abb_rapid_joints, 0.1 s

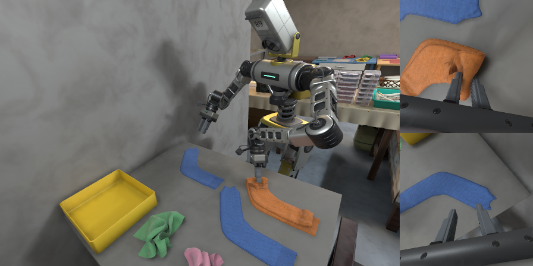R joints 18 36 -33 131 21 -93 42, 423 -176 145, 57 5 -82, 9 -100 0, 36. L joints 67 40 -109 118 43 -91 57, 347 208 27, 22 36 -91, -47 -78 -42, 18. Torso joints 448. Base. Camera 850 722 637, -37 -81 -45, -89 46 -8
T_ROB_R: MoveAbsJ [17.7,36.2,-32.5,131.3,20.7,-93.3,41.9], vmax, fine, tool0;
T_ROB_R: g_MoveTo 36.2;
T_ROB_L: MoveAbsJ [67.2,40.1,-108.9,117.9,43.2,-91.3,57.5], vmax, fine, tool0;
T_ROB_L: g_MoveTo 18.1;
Set_torso [447.9];
Set_base [0.0,0.0,0.0];

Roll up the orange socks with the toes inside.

T_ROB_L: g_MoveTo 15.1;
Set_base [0.1,0.0,0.0];
